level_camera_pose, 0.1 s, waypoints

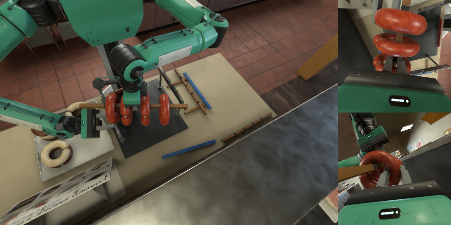R -167 558 262, 94 -35 1, 12 27 -96, 32. L -85 522 308, -2 100 0, -6 0 100, 13. Base. Camera 864, 6 88 48, 100 -7 0
R458639316594465501512527404032 L479630327498600500494500600013 B500500500

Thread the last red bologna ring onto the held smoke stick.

R454640315594465501512527404000 L479630327499600500493500600000
